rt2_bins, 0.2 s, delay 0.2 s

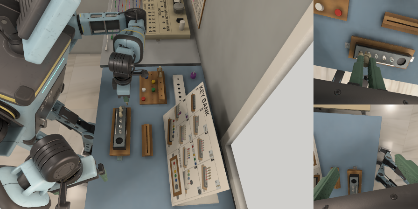R 394 -331 304, 0 -1 -100, -87 -50 0, 110. L 397 66 181, -1 1 -100, 23 -97 -1, 11. Base. Camera 609 -436 920, -9 55 -83, 98 19 2

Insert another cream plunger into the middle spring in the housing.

0 128 128 128 128 128 128 0 123 118 112 128 128 128 255 128 128 128
